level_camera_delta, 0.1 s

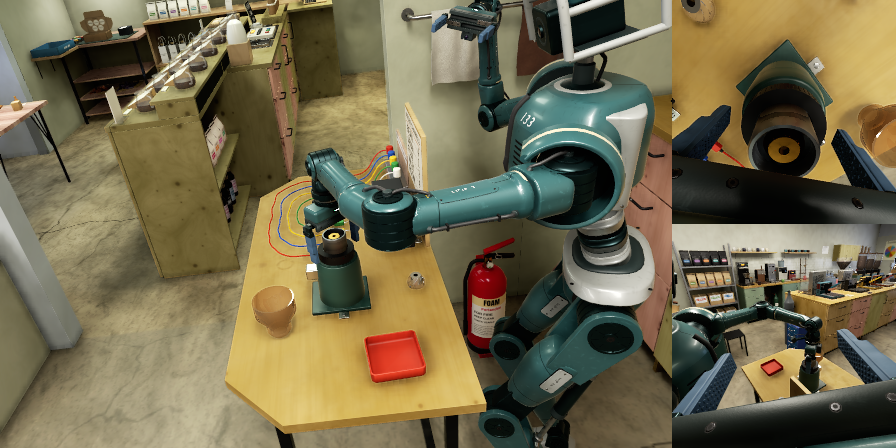R 267 277 1321, -53 7 -85, -84 -21 50, 110. L -81 651 998, 0 100 0, -77 0 -63, 110. Base. Camera 798, -6 51 86, 99 12 0

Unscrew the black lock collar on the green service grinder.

R500500500 L500508500500500500500 B500500500
